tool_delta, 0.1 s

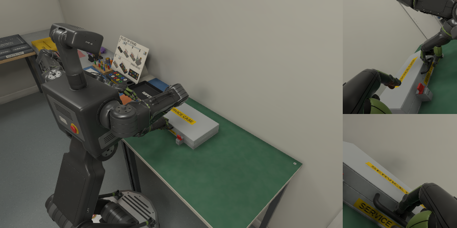R -64 887 1008, 42 84 35, 63 -55 55, 8, tips 15 35 125, 23 58 125, 7 58 125, -10 40 66, -21 39 60. L -289 811 1169, 49 86 -12, -84 50 21, 96, tips 16 12 123, 23 -102 125, 6 -106 125, -10 -40 66, -21 -39 60. Base. Camera 937, -1 62 79, 100 2 0

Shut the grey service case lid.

R500500500500500500509t500496500i500505500m499505500r500500499l500500500 L500500500t500500500i500497499m500499500r500500500l500500500 B500500500
